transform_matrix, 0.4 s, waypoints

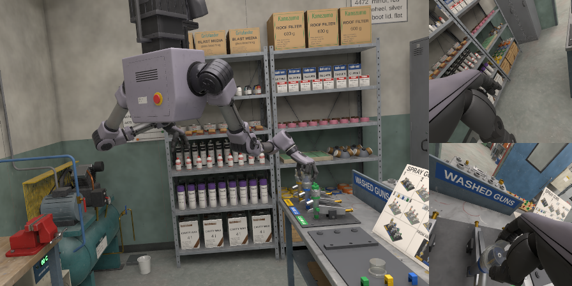R 599 -287 165, 0 -1 -100, 18 -98 1, 37, tips 12 18 124, 23 70 125, 5 70 125, -12 43 56, -28 40 51. L 400 362 322, 0 0 -100, -100 0 0, 96, tips 15 12 123, 26 -105 124, 5 -106 125, -16 -106 122, -40 -102 103. Base. Camera -932 -1012 583, 76 64 -13, 63 -77 -8
right matrix: 0.984 0.176 0.003 0.599 0.176 -0.984 -0.010 -0.287 0.001 0.010 -1.000 0.165; gripper: 0.037; thumb: 0.012 0.018 0.124; index: 0.023 0.070 0.125; middle: 0.005 0.070 0.125; ring: -0.012 0.043 0.056; little: -0.028 0.040 0.051
left matrix: 0.000 -1.000 -0.001 0.400 -1.000 0.000 0.000 0.362 0.000 0.001 -1.000 0.322; gripper: 0.096; thumb: 0.015 0.012 0.123; index: 0.026 -0.105 0.124; middle: 0.005 -0.106 0.125; ring: -0.016 -0.106 0.122; little: -0.040 -0.102 0.103
base: 0.000 0.000 0.000

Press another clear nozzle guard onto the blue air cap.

right matrix: 0.984 0.177 0.002 0.598 0.177 -0.984 -0.002 -0.286 0.002 0.003 -1.000 0.164; gripper: 0.035; thumb: 0.012 0.017 0.124; index: 0.023 0.071 0.125; middle: 0.005 0.071 0.125; little: -0.027 0.040 0.051
left matrix: 0.000 -1.000 0.000 0.401 -1.000 0.000 0.000 0.362 0.000 0.000 -1.000 0.323
